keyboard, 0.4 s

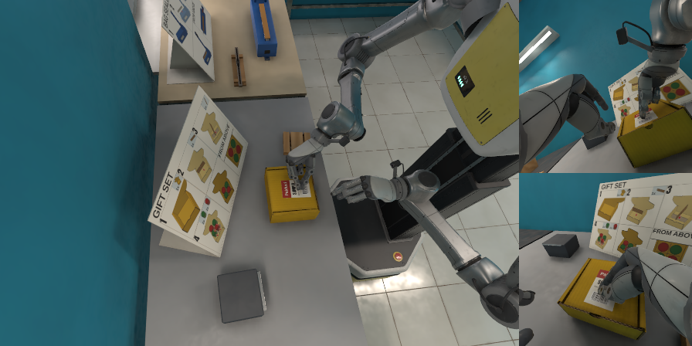R 168 845 396, 7 79 -61, -99 0 -12, 0, tips 18 46 134, 18 55 135, 7 48 68, -11 47 60. L 268 790 344, -79 61 -7, 60 79 14, 16, tips 15 -28 134, 16 -73 135, 7 -47 80, -11 -44 71. Base. Camera 1734, 4 89 46, 100 -5 0

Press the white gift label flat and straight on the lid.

R> r23 w2 thumb -5 -39 13 index -7 40 15 middle 0 -2 8 ring 0 -2 7 L> x1
